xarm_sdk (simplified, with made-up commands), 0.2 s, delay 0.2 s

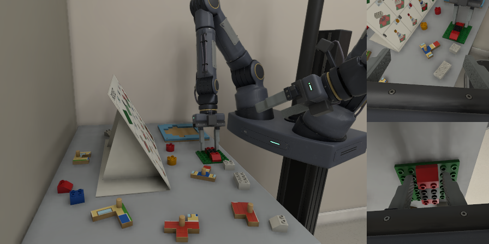R 347 -90 29, 12 31 -94, -94 35 0, 43. L 409 203 238, 21 -82 -53, -97 -9 -24, 110. Base. Camera 916 560 367, -55 -79 -28, -83 56 4
right.set_servo_cartesian([347.0, -89.9, 28.7, -179.7, 19.7, -110.5])
right.set_gripper_position(330)
left.set_servo_cartesian([408.5, 203.2, 237.7, -155.9, -54.4, -104.4])
left.set_gripper_position(850)
base.move(0.0, 0.0, 0.0)

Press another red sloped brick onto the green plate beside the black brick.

right.set_servo_cartesian([346.7, -90.0, 35.9, -179.7, 19.8, -110.5])
left.set_servo_cartesian([408.5, 203.2, 237.6, -155.8, -54.4, -104.5])
base.move(-0.1, 0.1, 0.0)
